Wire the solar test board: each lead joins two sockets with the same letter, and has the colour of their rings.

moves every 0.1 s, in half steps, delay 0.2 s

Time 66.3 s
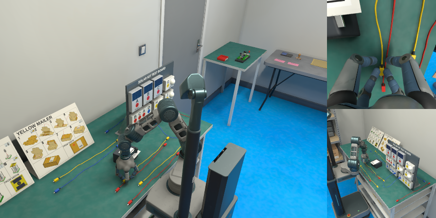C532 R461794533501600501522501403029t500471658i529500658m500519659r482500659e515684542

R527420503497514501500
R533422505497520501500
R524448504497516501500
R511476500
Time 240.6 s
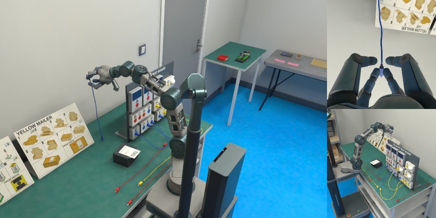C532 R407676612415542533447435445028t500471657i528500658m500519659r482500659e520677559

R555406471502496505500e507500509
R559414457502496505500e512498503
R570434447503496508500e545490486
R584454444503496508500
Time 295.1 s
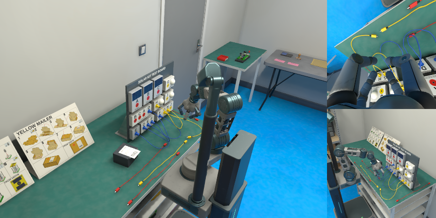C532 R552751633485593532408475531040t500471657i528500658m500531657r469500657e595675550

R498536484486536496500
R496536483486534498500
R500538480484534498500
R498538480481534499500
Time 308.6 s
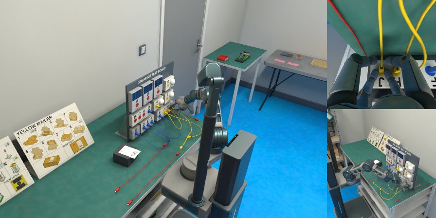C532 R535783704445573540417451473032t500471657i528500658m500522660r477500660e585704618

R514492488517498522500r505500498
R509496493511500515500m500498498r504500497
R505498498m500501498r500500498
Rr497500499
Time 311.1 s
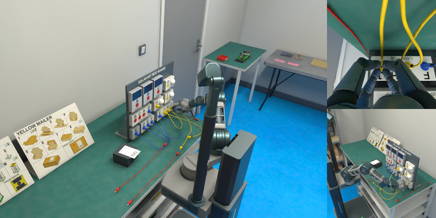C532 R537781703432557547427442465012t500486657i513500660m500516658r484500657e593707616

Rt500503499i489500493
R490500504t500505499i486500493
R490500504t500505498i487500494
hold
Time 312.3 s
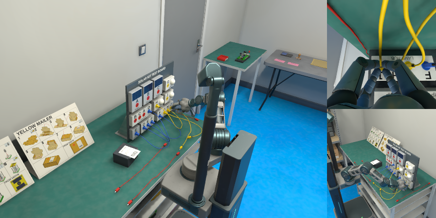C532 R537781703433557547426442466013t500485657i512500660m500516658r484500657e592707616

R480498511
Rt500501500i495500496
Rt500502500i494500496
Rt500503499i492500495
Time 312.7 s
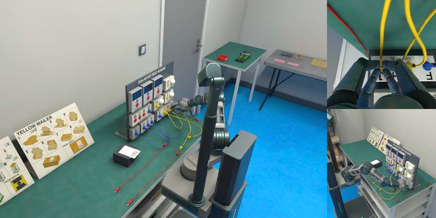C532 R536781704433557547426442466012t500486658i513500659m500516658r484500658e591708617

Rt500504498i487500493r500500499
R484494508t500505498i485500493r499500500
R489492506t500505498
R495490502
R503490499t500502499i493500498
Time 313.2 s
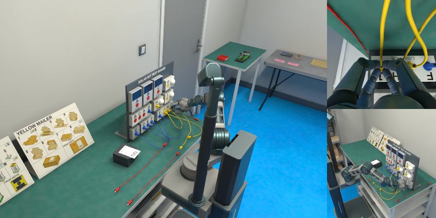C532 R536781704433558547426442466012t500485658i514500658m500516658r484500657e591708617

R507492494i489500496r501500500
R507496494t500504498i488500496
R506496496t500506497i486500494
R507496499t500508495i484500491
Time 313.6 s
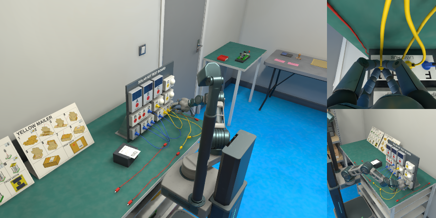C532 R536781703432557547427442465013t500484659i513500659m500516658r484500657e592707616

Rt500510494i485500492
hold
Rt500502500i498500498
Rt500491500i508500500m500508499r492500499
R507496499t500489497
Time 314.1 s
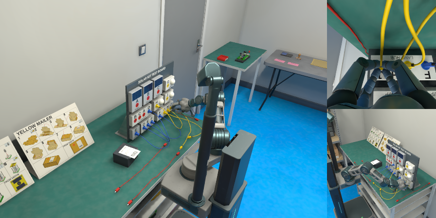C532 R536781703432556547427441465013t500485658i511500659m500516658r484500658e592707616

Rt500490497i508500500m500508499r492500499
R496502498t500491500i508500500m500509501r491500501
Rt500496502i508500500m500507501
Rt500499502i507500499m500505500
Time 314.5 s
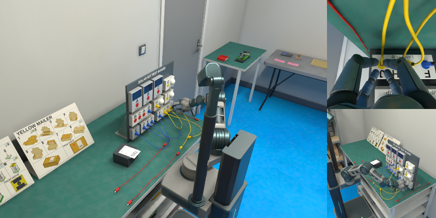C532 R538780703432556548427441465030t500475655i519500659m500523657r477500657e593707616

hold
Ri502500499
Ri501500499r499500500
hold
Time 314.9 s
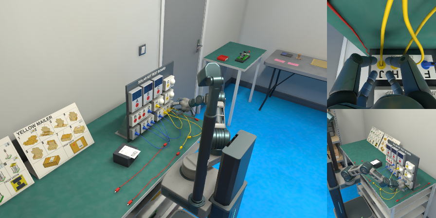C532 R537780703432556547427442465040t500471658i528500659m500530657r471500658e592707616

hold
R513482490500486500500
R526466479499472497500
R537462470496464494500
R533466464495462491500
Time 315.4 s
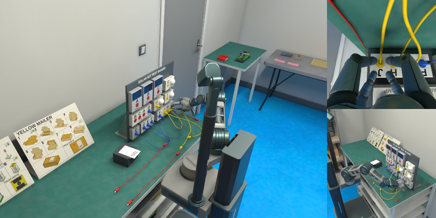C532 R538778702430557543429442460041t500471658i528500658m500531657r470500658e593707616

R531470457496462488500
R531472452495464485500
R528474449495464485500
R527478446496466483500
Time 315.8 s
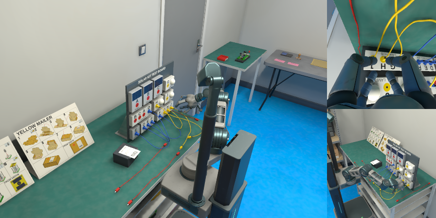C532 R545771693425563523437446444041t500471658i528500658m500531657r470500658e599708618

R526482444497466481500
R524482438498466480500e490480504
R521484435499466478500e482462492
R519484430499468476500e481450479
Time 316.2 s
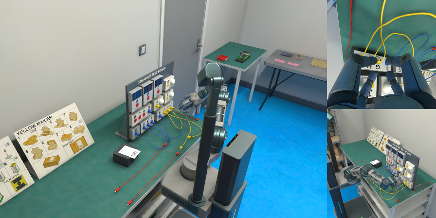C532 R551767681431572504446452431041t500471658i528500658m500531657r470500658e600708620

R516482420501468477500e478438460
R511482411503468477500e479432441
R500482402504472480500e483436421
R489482396502478484500e486442410
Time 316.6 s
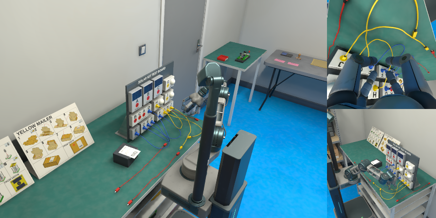C532 R555764666444582491455460420041t500471658i528500658m500531657r470500658e597697615

R474490396502482486500
R463498402503484488500
R464508411504480484500
R470516420508474482500
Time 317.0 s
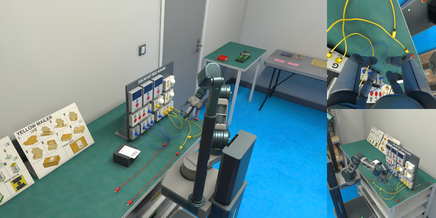C532 R552761645456588485464467413041t500471658i528500658m500531657r470500658e593685597

R478522434510470480500
R486522444511470479500
R493522454511470479500
R495524459512470481500
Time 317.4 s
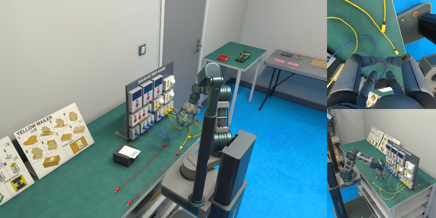C532 R547765629471594484478477405041t500471658i528500658m500531657r470500658e589679581

R497526462514470482500
R499528461516470483500
R498530462515470485500
R499534465517468485500
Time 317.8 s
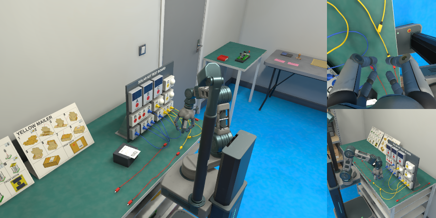C532 R546771620487598488497488401041t500471658i528500658m500531657r470500658e586677572

R502540470516468487500
R502544475513470490500
R501540483509476493500
R500534489506482496500
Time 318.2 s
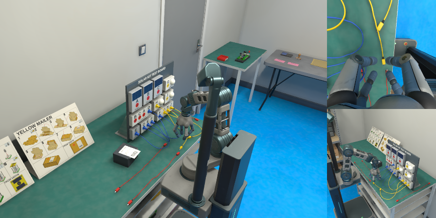C532 R547779613498600498519498402041t500471658i528500658m500531657r470500658e585675566

R500520496503490499500
R501510498
R500502500
R500500500500500500500
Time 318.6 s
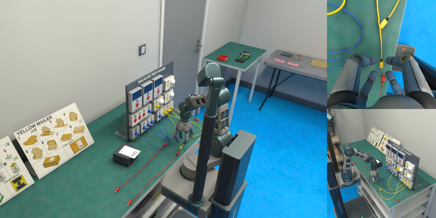C532 R547785612501600501530501405041t500471658i528500658m500531657r470500658e583675567

hold
hold
R499524497500502500500
R499546497
R498550499500502500500e479514519
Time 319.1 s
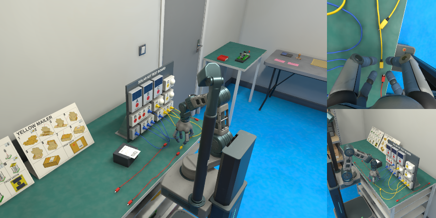C532 R547785612501600502530501405041t500471658i528500658m500531657r470500658e583675567

R500540500
R501526498
R500516500
R500508500
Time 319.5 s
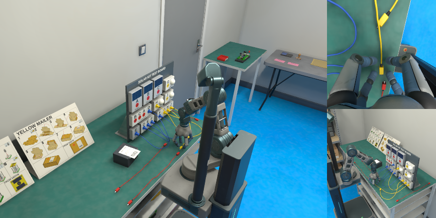C532 R547795611501600501529501404041t500471658i528500658m500531657r470500658e579678571

hold
R500498500
hold
hold
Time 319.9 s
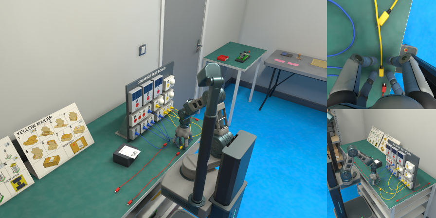C532 R547796611501600501529501404041t500471658i528500658m500531657r470500658e578679572

hold
Rm500493501r507500501
hold
Rm500493501r508500501
Rm500492500r510500499
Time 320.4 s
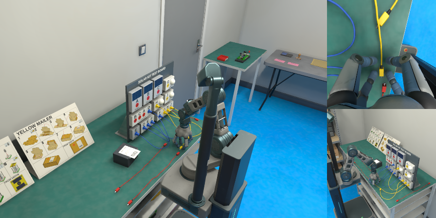C532 R547796611501600501529501404038t500471658i528500658m500528658r473500658e578678572

Rm500491499
Rr506500499
Rm500489498r508500498
Rm500488497r511500496
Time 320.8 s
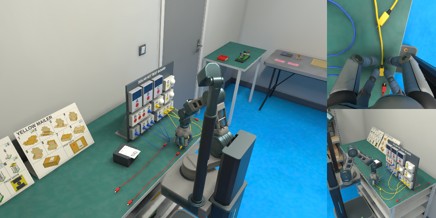C532 R547796611501600501529501404030t500471658i528500658m500521659r480500659e578678572

Rm500487495r514500494
Rm500484492r516500492
Rr516500492
Rm500484492r517500492
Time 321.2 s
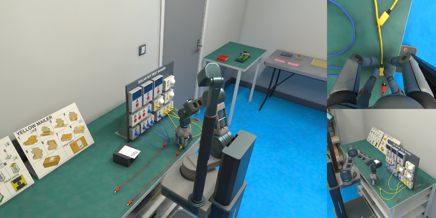C532 R547796611501600501529501404029t500471658i528500658m500519660r481500659e578678572

R499496502499502502500
R500478504489504506500
R502456505480510511500
R505436509480518511500
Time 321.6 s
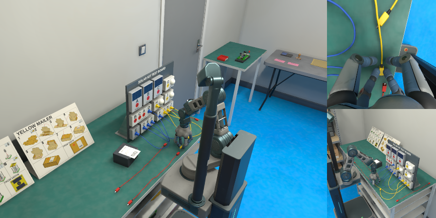C532 R547795611500600500528500404029t500471658i528500658m500519659r482500659e578678572

R507422514485526509500
R508414518491532505500
R508412523494536504500
R510414528497536503500
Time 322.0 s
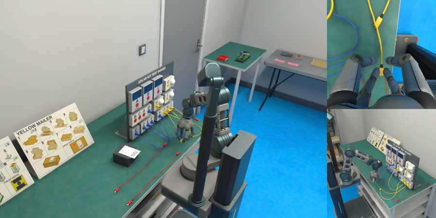C532 R548781613491599489514490401029t500471658i528500658m500519659r482500659e584677570

R511416535497536503500
R512420544496536505500
R512424555495536507500
R512434564492536508500
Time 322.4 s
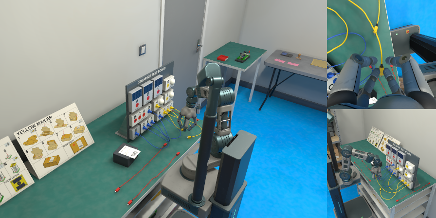C532 R550763620486598490488488401029t500471658i528500658m500519659r482500659e589675566

R511444572494538508500
R509456582495538507500
R505466587497538507500
R501478591498538506500
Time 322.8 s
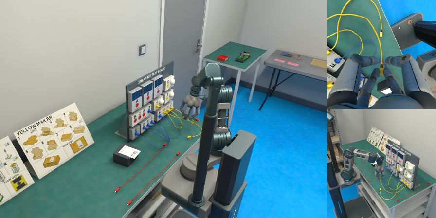C532 R552749633478597492463484408029t500471658i528500658m500519659r482500659e589676574

R496488592498538504500
R492500592499538502500
R486510592500536504500
R480520589501534507500
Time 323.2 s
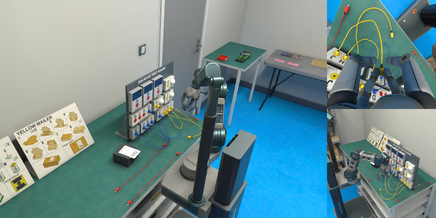C532 R552745652473596496441481422029t500471658i528500658m500519659r482500659e586679590

R475528585502530512500
R469534580504528517500
R462538575504528521500e501526535
R456534564507530520500e500520520
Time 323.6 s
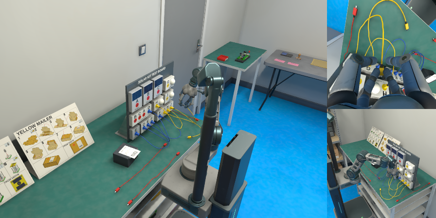C532 R548750671467594503426476438029t500471658i528500658m500519659r482500659e582684603

R453530554508532516500
R455520540506534511500
R459514531505536509500
R466508525504534506500
